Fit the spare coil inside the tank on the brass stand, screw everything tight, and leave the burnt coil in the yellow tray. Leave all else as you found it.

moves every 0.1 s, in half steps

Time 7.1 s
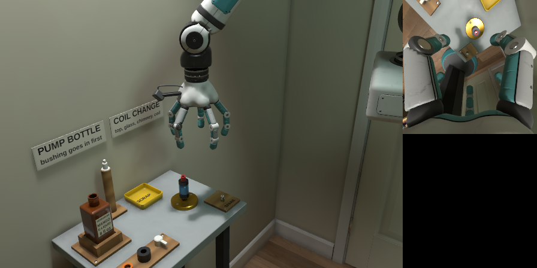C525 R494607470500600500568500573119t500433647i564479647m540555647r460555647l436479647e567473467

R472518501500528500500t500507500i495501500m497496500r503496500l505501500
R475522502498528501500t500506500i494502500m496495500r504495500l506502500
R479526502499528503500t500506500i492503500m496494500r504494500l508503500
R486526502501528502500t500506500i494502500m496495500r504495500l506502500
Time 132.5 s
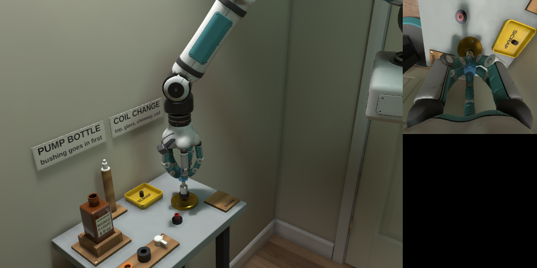C525 R483637473500600500480500598023t500481647i518494647m512516646r488516647l482494647e550497469

hold
R502510499
R504524498
R504530498
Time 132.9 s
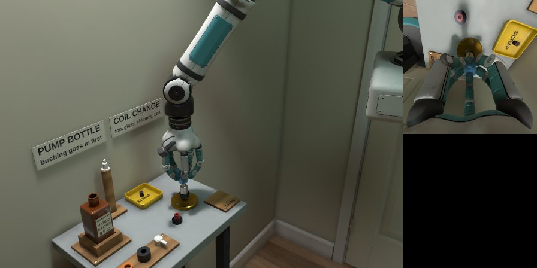C525 R483640472500600500481500598023t500481647i518494647m512516646r488516647l482494647e549499469

R503528501
R503528501
R503526501
R503518501
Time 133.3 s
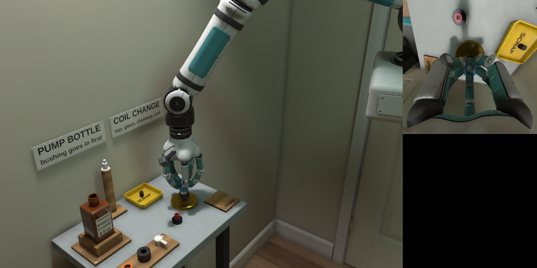C525 R483647472500600500481500598023t500481647i518494647m512516646r488516647l482494647e547504469

R501510502
hold
R503500501
hold
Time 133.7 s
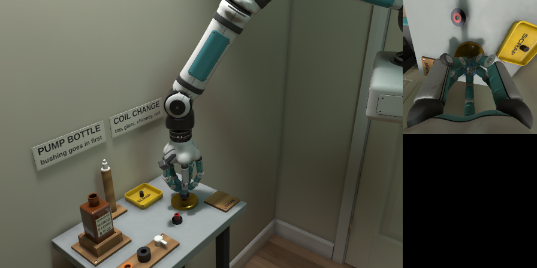C525 R483648472500600500481500598024t500481647i518494647m512516646r488516647l481494647e547505469

hold
Rt500504498i494502497m496496498r504495497l507501497
Rt500501500i499500500m500499500r500499500l501500500
Rt500499500i501500500m500501500r500501500l499500500
Rm500501500r500501500
Rt500499499i501500499m500501499r500501499l499500499
Rt500499500m501501500r499501500
Rt500495500i505498500m503504500r497504500l495498500
Rt500491500i509497500m505507500r495507500l491497500
hold
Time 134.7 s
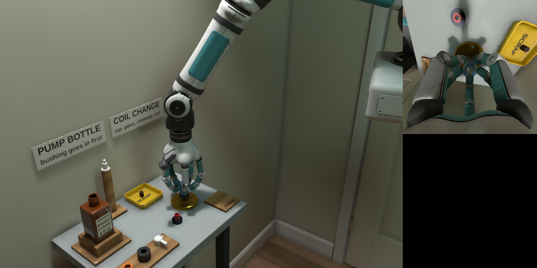C525 R483648472500600500481500598035t500475647i523493647m515521646r485520647l476492647e546505469

R503488501l495498500
R503476501500498500500r499502500
R503466501500486500500
R501460497500472500500t500499500i501500500r500501500
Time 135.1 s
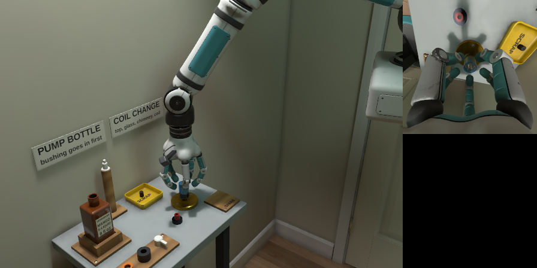C525 R483644472500600500476500597044t500470647i528491647m518524646r482524647l471491647e548502469

R499464477500464500500
R493472449500462500500
R488490427500462500500
R484506418500462500500
